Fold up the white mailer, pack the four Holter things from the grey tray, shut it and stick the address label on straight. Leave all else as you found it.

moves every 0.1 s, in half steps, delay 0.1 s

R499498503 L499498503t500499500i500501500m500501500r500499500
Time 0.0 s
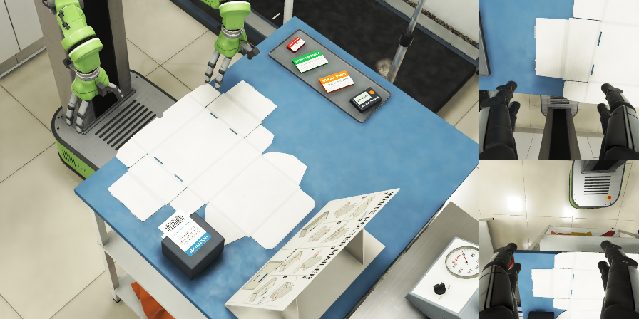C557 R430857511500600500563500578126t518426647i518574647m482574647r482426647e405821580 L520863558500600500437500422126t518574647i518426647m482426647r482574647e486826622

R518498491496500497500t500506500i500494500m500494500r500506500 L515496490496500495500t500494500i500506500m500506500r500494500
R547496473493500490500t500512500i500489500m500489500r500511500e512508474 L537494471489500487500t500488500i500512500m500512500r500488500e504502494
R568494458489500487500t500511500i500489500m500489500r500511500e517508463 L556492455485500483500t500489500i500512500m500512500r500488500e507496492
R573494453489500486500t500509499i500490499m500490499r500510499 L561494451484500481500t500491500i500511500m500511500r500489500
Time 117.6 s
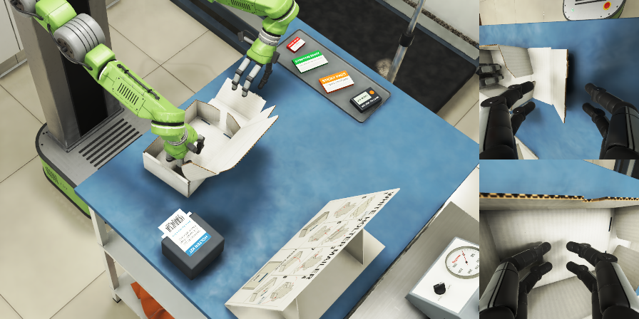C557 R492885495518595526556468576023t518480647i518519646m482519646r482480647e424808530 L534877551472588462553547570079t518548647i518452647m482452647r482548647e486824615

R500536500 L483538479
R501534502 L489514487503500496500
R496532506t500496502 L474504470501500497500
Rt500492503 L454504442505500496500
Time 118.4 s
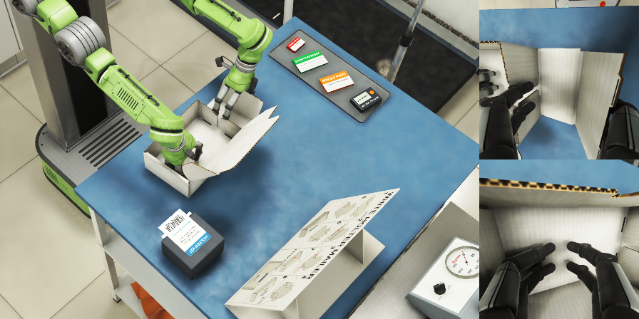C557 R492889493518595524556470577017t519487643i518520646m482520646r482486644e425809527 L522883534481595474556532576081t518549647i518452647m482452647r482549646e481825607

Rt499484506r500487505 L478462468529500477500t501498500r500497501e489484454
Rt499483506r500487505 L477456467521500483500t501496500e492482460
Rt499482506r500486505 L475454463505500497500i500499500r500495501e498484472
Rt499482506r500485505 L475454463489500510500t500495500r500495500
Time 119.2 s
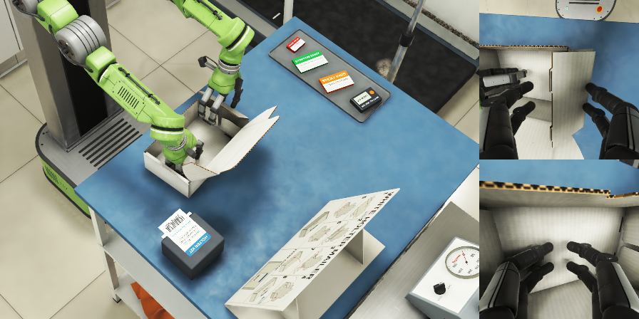C557 R492888494518595524557470577020t519484645i518520646m482520646r482483646e426809527 L512866522486597479558525578079t519548647i518452647m482452647r482548647e479819597

Rt499478506r500483505 L491480482478502519500
Rr500482505 L516476514468500525500
Rt499477506 L533472535461500530500
Rr500481504 L537474544461500530500t499500500r500501500
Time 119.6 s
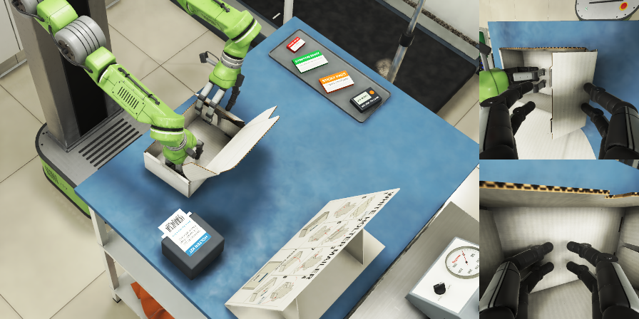C557 R492888494518595524557470577020t519484645i518520646m482520646r482483646e426809527 L511861520473589463553546571077t519545647i518452647m482452647r482545647e480820600

Rt499477505r500480504 L550482558463500529500t499501500r500502500
L559492571466500526500t500502500r500503500
Rr500480504 L568506580469500524500t500502500r500502500
L567516583473500522500
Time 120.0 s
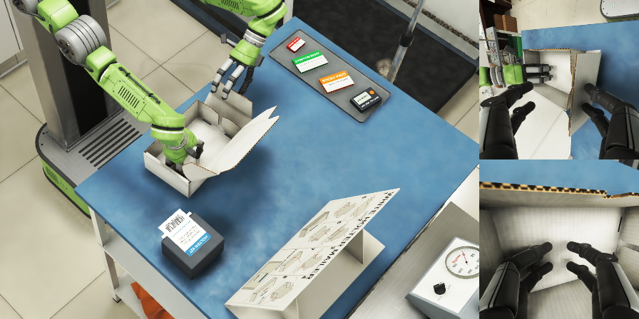C557 R493888494518595524557470577022t519482646i518520646m482520646r482482646e426809527 L520857533458570442542571556079t518547647i518452647m482452647r482547647e484822611

Rr500480504 L566532581478502519500t500501500
L562540572483500515500
Rt499478504r500479504 L540530545490500507500
hold
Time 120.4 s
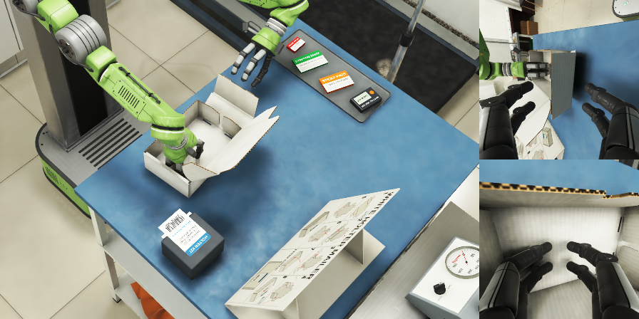C557 R493888494518595524557470577022t519482646i518520646m482520646r482481647e426809527 L533863550450554432533584543080t518548647i518452647m482452647r482548647e491822618

hold
hold
Rt498479504 L501502493
Rr500479504
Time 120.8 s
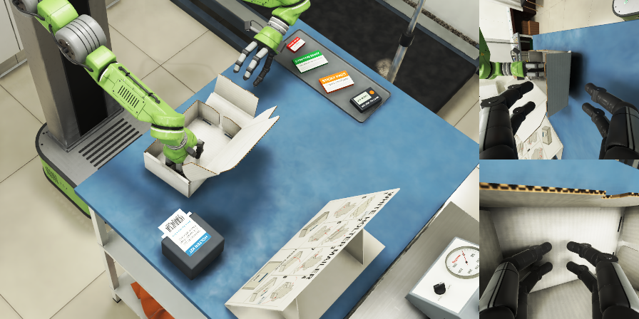C557 R493888494518595524557470577022t519482646i518520646m482520646r482481646e425809527 L533863550450554432533584543080t518548647i518452647m482452647r482548647e492822619

L504504494
R493534503r500478504 L505504491
Rt499480504
Rr500478504
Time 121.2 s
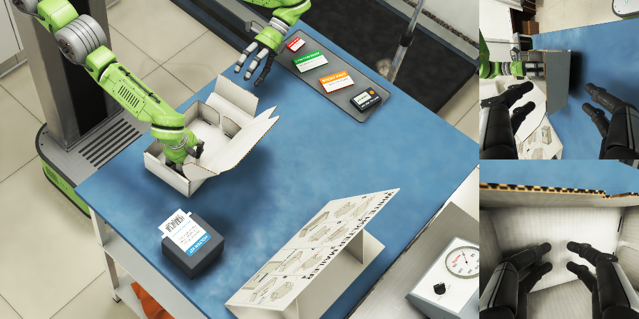C557 R493888494518595524557470577023t518481645i518520646m482520646r482481646e425809528 L534863550450554432533584543080t518548647i518452647m482452647r482548647e493822618

hold
Rt499481505
L502508495501500502500t500497500i500503500m500503500r500497500
Rr500477504 L504532498495502504500t500491500i500509500m500508500r500491500
Rt499482505 L504554500492502506500t500489500i500512500m500511500r500489500
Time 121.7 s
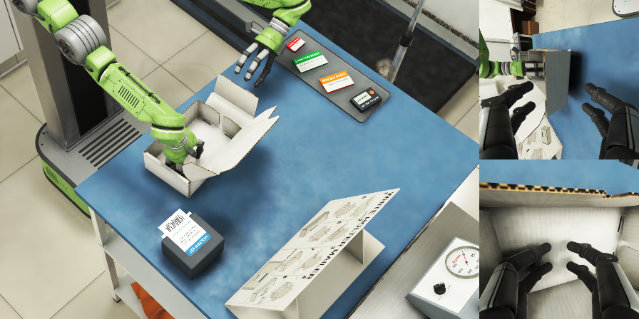C557 R493888494518595524557470577023t518481645i518520646m482520646r482481646e425809528 L534864550450554432533584543077t518546647i518453647m482453647r482546647e493822618

L502560495492500506500t500497500i500506500m500506500r500494500
L494550483494500505500t500487498i500520497m500520497r500480497
Rr500476504 L480536468494500505500t500498500i500503500m500503500r500497500
L468518453495498504500t500490499i500513498m500513498r500487498
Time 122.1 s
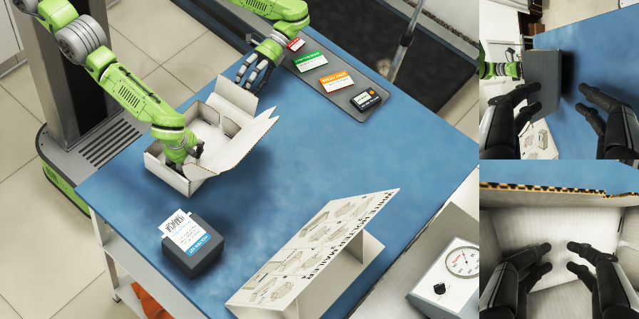C557 R493888494518595524557470577023t518481645i518520646m482520646r482481646e425809528 L533875549446547430529588537049t518534646i518469646m482468646r482531646e497823617

Rt499483505 L459500442497498504500t500503501i500494501m500494501r500507501
Rr500476505 L453490436
L452494434506500495500m500491501
Rt500483505r500475505 L455498435513500489500t500502500m500494500
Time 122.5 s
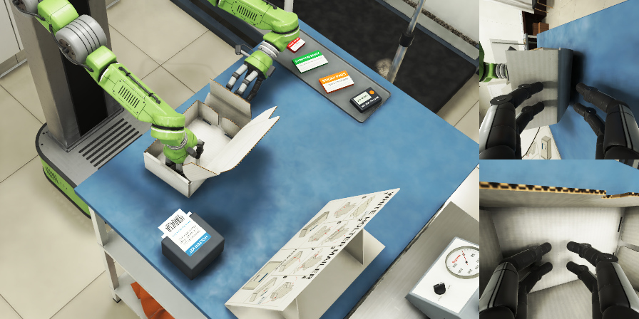C557 R493888494518595524557470577023t518481645i518520646m482520646r482481646e426809527 L524874538446545429527589535052t518534647i518466646m482466646r482534646e493825615

L458492440518500487500m500496500r500501500
Rt500484505 L462484445522500485500i500499500m500499500
L467482450521500483500m500501500
L473488458519500484500m500502500
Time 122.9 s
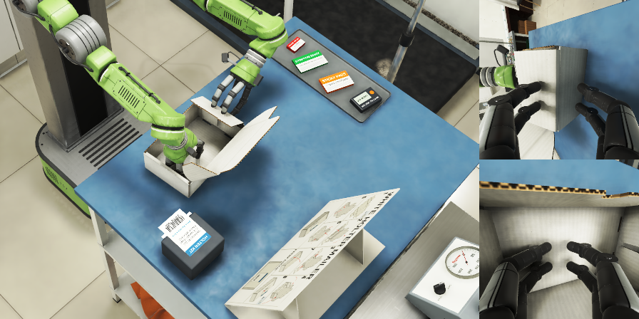C557 R493888494518595524557470577023t518481646i518520646m482520646r482481646e425809527 L516872527451559435536581547055t518536647i518464646m482462646r482536646e486826611

Rr500475504 L482496471513500489500
Rr500474504 L491500482507500497500
L498502492504500498500
Rt499484505
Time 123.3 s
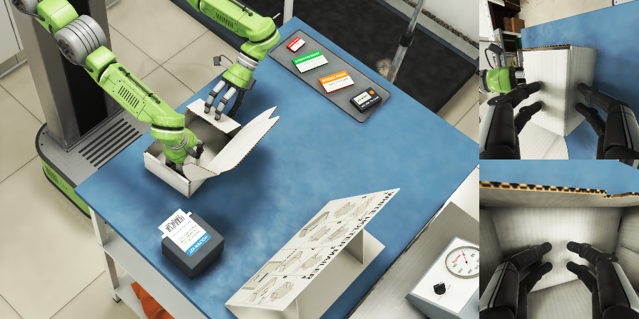C557 R493888494518595524556470577022t519482646i518520646m482520646r482481646e426809527 L513871522455566440540575553056t518536647i518464646m482463647r482536646e483825609

L500504496
Li500500501
hold
hold
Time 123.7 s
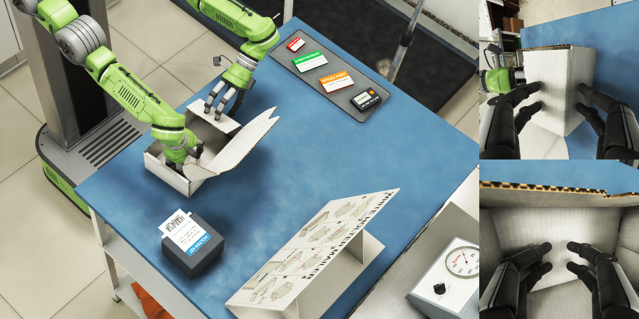C557 R493888494518595524556470577022t519482646i518520646m482520646r482481646e426809527 L513871522455567441541574553056t518536647i518463647m482463647r482536646e483825609

Rr500473504 Li500501500
Rt499484504
L500502496
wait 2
Rt499485504 L498504496502500499500t500499500i500501500
L497506495514500491500t500495500i500505500m500505500r500495500
Rr500472504 L496510491524500481500
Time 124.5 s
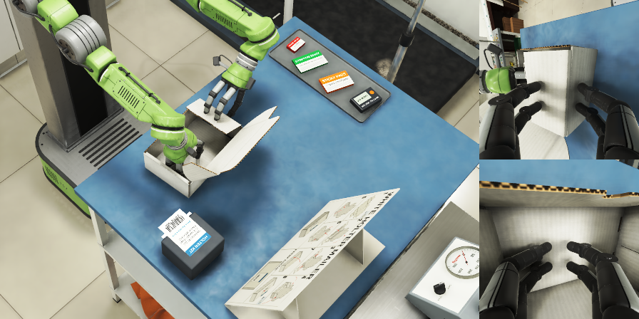C557 R493888494518595524556470577022t519482646i518520646m482520646r482481646e425809527 L513871522456568441541574554055t518535647i518464647m482464647r482536646e483825609

L497516488532500475500t500495500i500505500m500505500r500495500
L497520490536500474500t501500500i500506500m500505500r500495500
L497524490536500474500t500496499i500507498m500506499r500494499
L498528492535500472500t500494499i500509498m500509499r500492499
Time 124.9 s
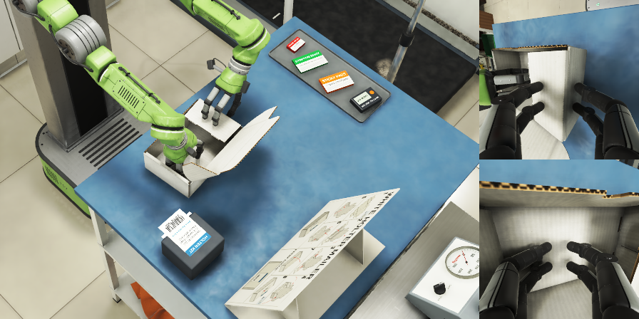C557 R493888494518595524556470577022t519482646i518520646m482520646r482481646e425809527 L512875522468585459552552568047t519531647i518468647m482469647r482530647e481824605

L499530494533500473500t500493499i500509498m500509498r500492498
L500530496534500474500t500494499i500508499r500493499
L499528494532500478500t500495499i500507499m500506499r500494499
Rr500471504 L499526494528500480500t500495499i500506499m500505499r500495499
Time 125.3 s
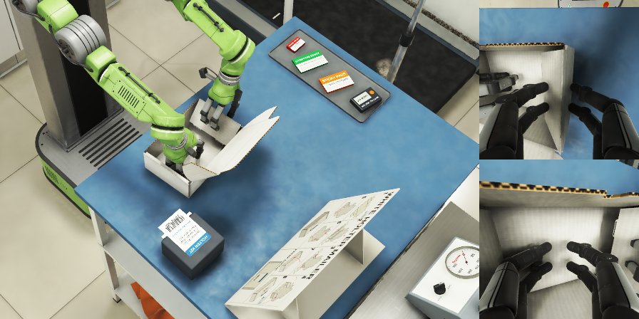C557 R493888494518595524556470577022t519482646i518520646m482520646r482481646e425809528 L512880522485597480559525577030t519523645i518477645m482477645r482522645e479821599

L500518496518500487500t500496499i500506499m500506499r500494499
L503510496t500495499i500507499m500507499r500493499
L504504498500500500500t500495499i500507499m500507499r500492498
L504502498495500503500t500494499i500508498m500508498r500491498
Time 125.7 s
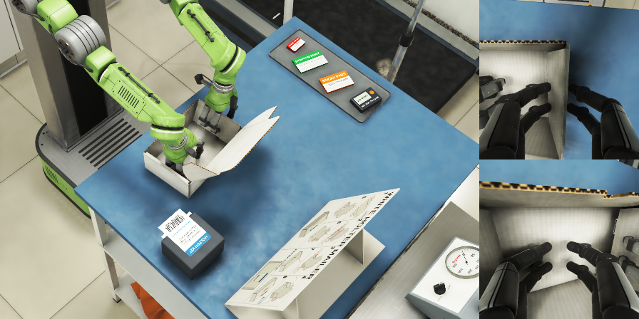C557 R493888494519595524556470577022t519482646i518520646m482520646r482481646e425809528 L512882522493599490560512579023t519519645i518481645m482481644r482519645e478820594

L504498500488500508500i500510497m500509497r500490497
L505496502484500512500t500494499i500511497m500510497r500489497
Rr500470504 L508494503485500514500t500493498i500513496m500512496r500489496
L508494503485500514500t500493497i500514495m500513495r500488496
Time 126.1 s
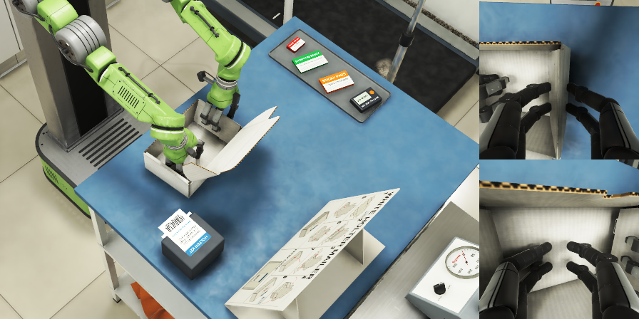C557 R493888494518595524556470577022t519482646i518520646m482520646r482481646e425809528 L513882523487598482559522578020t519517645i518481645m482481645r482517645e479821597

Rt498485504 L508494503488500508500t500493497i500515494m500515494r500488495
L507494501493500503500t500492497i500516493m500516494r500487495
L507494501496500502500i500518492m500517493r500486494
Re499508498 L506496499500500500500t500492496i500519491m500518492r500485494e503506501
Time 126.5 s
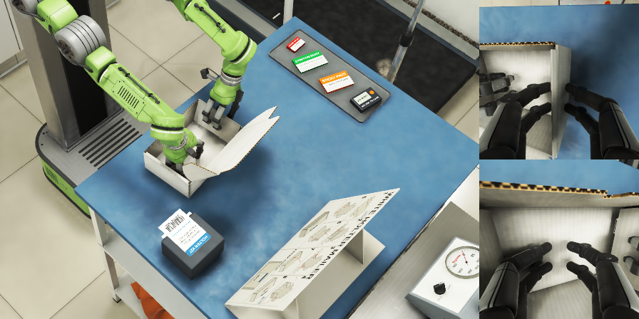C557 R493888494519595524556470577022t518482646i518520646m482520646r482481646e425809528 L513882523482595476558530576018t519515644i518482645m482482645r482516644e479822600

Rr500469504 L504502498510500493500t500491496i500520491m500520491r500485493
L503510496520500486500t500491496i500521490m500521491r500484493
L502516495526500481500t500491496i500522490m500521490r500484493
L499520494527500478500t500491496m500520491r500483493
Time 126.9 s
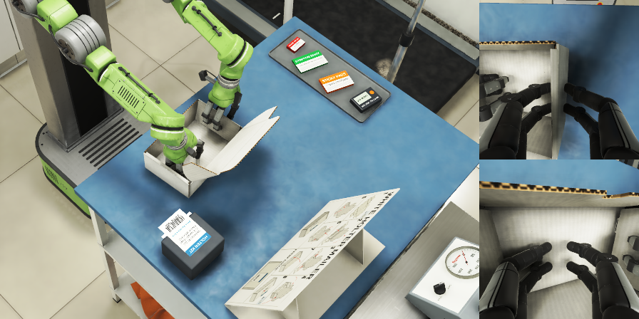C557 R493888494519595524556470577022t518482646i518520646m482520646r482480646e425809528 L513883523488598484559520578012t519513643i518485643m482486644r482513643e479822598

L498522492528500480500t500491497
L498524492525500483500t500491497i500517492r500483493
L499524494515500490500t500491497i500516493m500516493r500482493
Lt500489495i500517492m500517492r500481491
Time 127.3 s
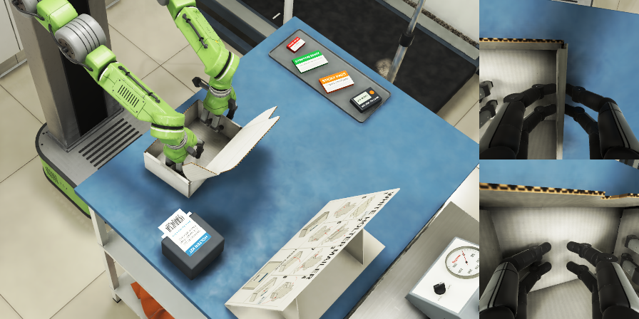C557 R493887494519595524556470577023t518481646i518520646m482520646r482479647e426808527 L513884523502600501560498580005t519511642i518491641m482491641r482511642e478819590

Rt499487503 Li500517492m500517492r500480491
Rr500471504 Lt500488494i500518491m500517491r500479490
Lt500487494m500518491r500478490
L501520493499500498500t500489495i500516492m500516492r500481491
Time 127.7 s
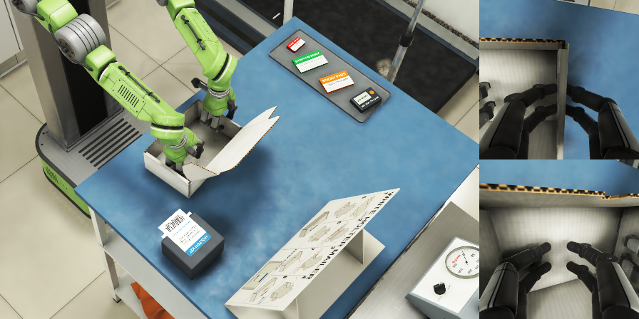C557 R493887494519595523556470577023t518481646i518520646m482520646r482479647e426809527 L513884523503600502560497580003t519511642i518491641m482492641r482511641e478819590

Rt499488503r500472504 L503516492489500487500t500493498i500511496m500510496r500486495
L506510490476500474500t500497499i500506498m500506498r500490497
Rt499488504 L510504488468500467500t500499500i500503500m500503499r500493498
L514496489466502463500t500500501i500501501m500502500r500495499
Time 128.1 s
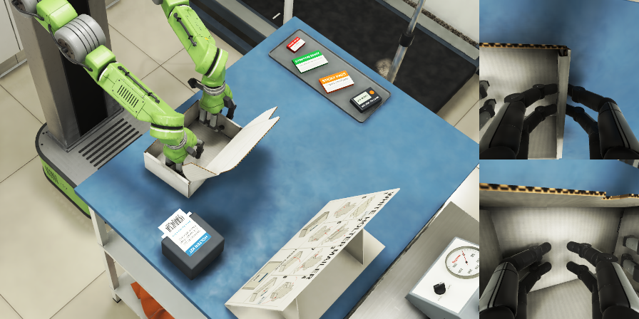C557 R493887494519595523556470577023t518481646i518520646m482520646r482479647e425809528 L514884523514599492560498580004t519512642i518491641m482491642r482511642e474823595

L514492489467502460500t500500501i500500501m500501500r500497499
Rr500472504 L513492489467500460500t500501500i500500501m500501499r500499499
Rr500472504 L512494492467500460500t500501500m500501499r500499500
L512498492469500459500t500496500i500506499m500506499r500495500
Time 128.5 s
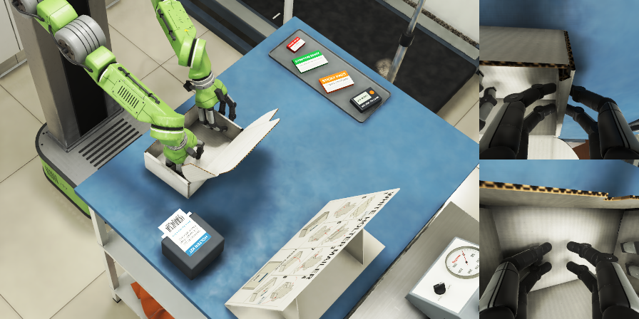C557 R493887494519595524556470577022t518482646i518520646m482520646r482479646e425809528 L517882521539587471560500580008t519513643i518489643m482488643r482512643e465831608

Rr500473504 L511502495469500459500i500505499m500505499
L511504495470500461500t500497500m500505499r500495499
L509502496481502474500
L506502495m500506498
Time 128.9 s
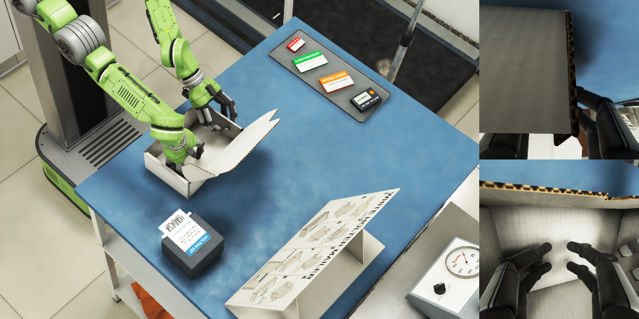C557 R493887494519595524556470577022t518482646i518520646m482520646r482479646e425809527 L519882520560567455560500580006t519511644i518488644m482488644r482510644e460835620

Lr500497499
hold
Lm500505498
L506510495500502500500
Rt500487504r500474505 L508520494500504500500i500504499
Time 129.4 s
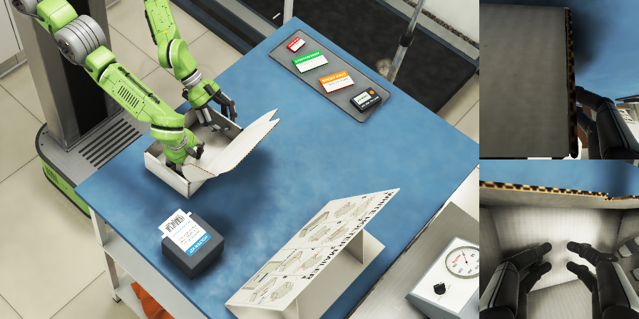C557 R493887494519595523556470577022t518482646i518520646m482520646r482479646e425809528 L519881519561564454561500579006t519511644i518488644m482488644r482510644e459836621

L508528494500504500500
L505532496m500504499
L504534498m500503499
Rr500475504 L504540498
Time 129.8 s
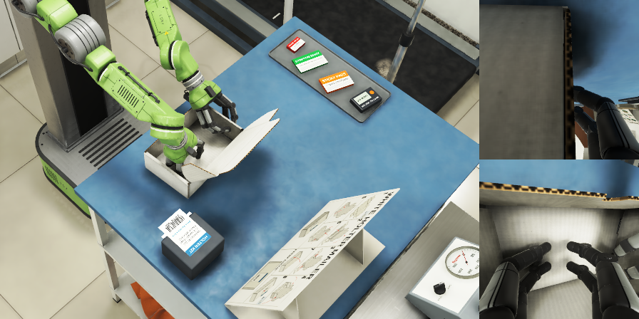C557 R493887494519595523556470577023t518481646i518520646m482520646r482478647e425809527 L519883519560564452563500578006t519511644i518489644m482489643r482511644e459836621

Rt500488503r500476504 L504540498
hold
Rr500477504
Li500502499
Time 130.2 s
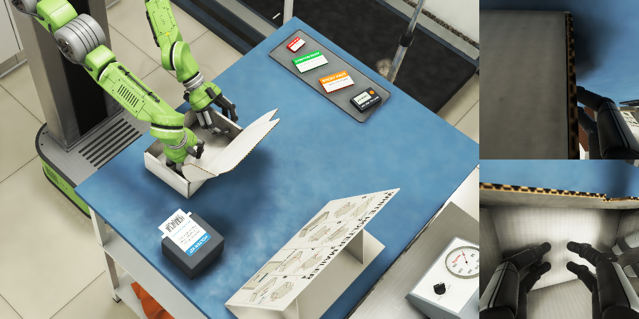C557 R493887494520595523556470577024t518480647i518520646m482520646r482478647e426809527 L519884519559566452563500578006t519512644i518490644m482490643r482512644e460836620

Rt500489502
Rr500478503
L504530500t500498500m500502500r500496499
Rr500479504 L504514498t500499500i500501500m500501500r500499500
L502500499t500501500i500499500m500499500r500501500
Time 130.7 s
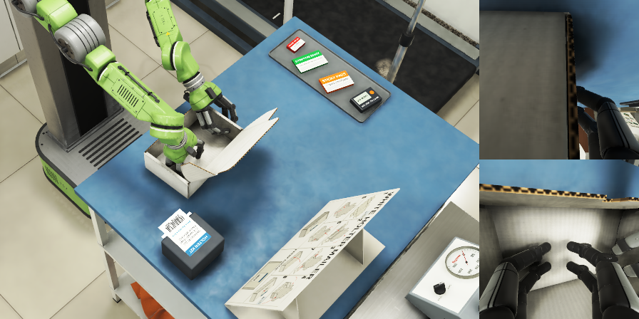C557 R493887494520595523556470577023t518481646i518520646m482520646r482479647e425809528 L519884519558566453563500578006t519512645i518490644m482490643r482512645e460836620

L501498497i500499500m500498500
L501494497498500496500t500502500i500498500m500498500r500502500
L497476499505500506500t500503500i500498500m500497500r500502500
Rt501488504 L496454500512498516500t500506500i500493500m500493500r500507500
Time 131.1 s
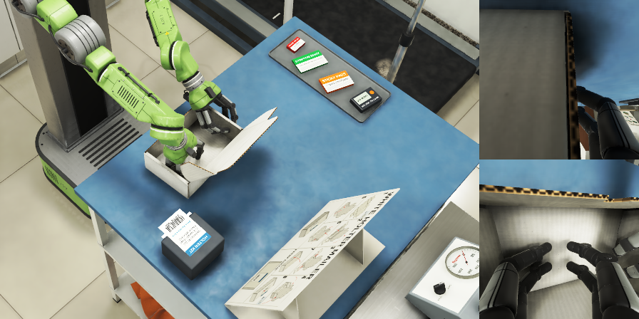C557 R493888494519595523557470577022t518482645i518520646m482520646r482480646e425809528 L519883519559565453563500578010t519514645i518488644m482488644r482514645e459836621

L493442499524500531500t500511501i500487502m500488502r500511501
L488444497532502542500t500510501i500487502m500488502r500511501
L481452489534504552500t500507501m500491502r500508501
L479464484531504554500t500504501i500495501m500495501
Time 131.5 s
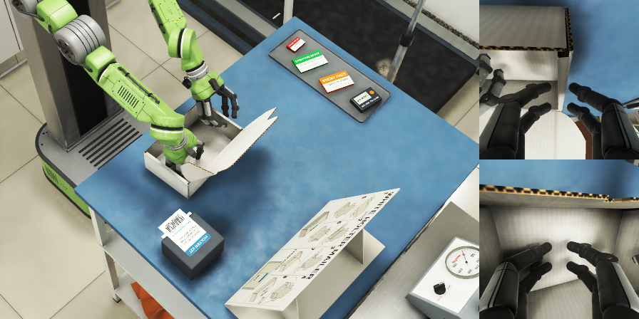C557 R493888494519595523557470577022t518482645i518520646m482520646r482480646e425809528 L517873520545581462563501578030t519524646i518477645m482478645r482523646e462832614

Rt501487504 L477470480530504552500m500497501
L479474484527506547500
L487480486519504535500
L494490492510502522500
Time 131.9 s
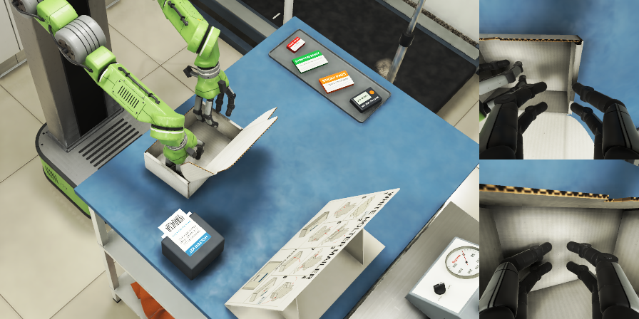C557 R493888494519595523557470577022t518482645i518520646m482520646r482480646e425809528 L511867517514597479563508577039t519528647i518473646m482473646r482527646e471822599

hold
Rt500486505
hold
Rr500477505
